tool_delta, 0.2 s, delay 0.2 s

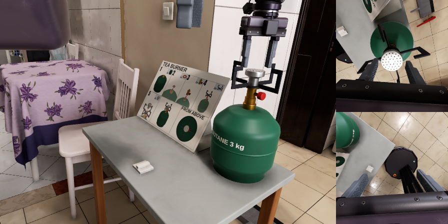R 36 -2 404, -1 100 0, -24 0 -97, 110. L 255 102 670, 0 100 1, 99 0 16, 61. Camera 450, 1 36 93, 100 -4 0

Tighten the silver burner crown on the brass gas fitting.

R499501500500500500500 L533458441500500500500
